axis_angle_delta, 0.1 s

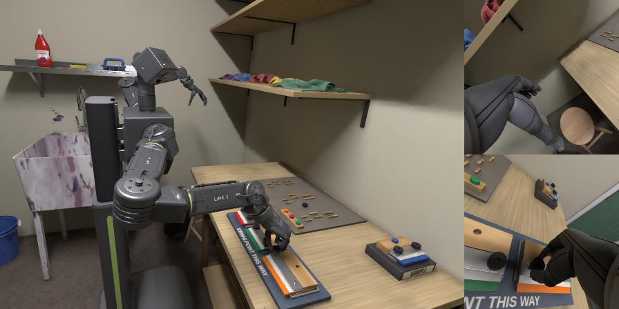R 356 -514 71, 0 0 -100, 87 -50 0, 11, tips 12 23 104, 13 55 105, 6 37 53, -9 36 47, -18 35 42. L 378 448 373, 0 0 -100, -100 0 0, 81, tips 13 10 103, 18 -89 104, 3 -90 105, -11 -90 102, -24 -88 86. Base. Camera -37 -1017 559, 39 87 -31, 92 -39 6

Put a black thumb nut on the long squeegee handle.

right position: 0.0 0.0 -0.6; gripper: 0.0; thumb: 0.1 1.2 -0.3; index: 0.2 -1.2 -0.3; middle: 0.0 0.0 0.0; ring: 0.0 0.0 0.0; little: 0.0 0.0 0.0
left position: 0.0 0.0 0.0; rotation: -0.25 0.97 -0.02 0.1
base: 0.0 0.0 0.0
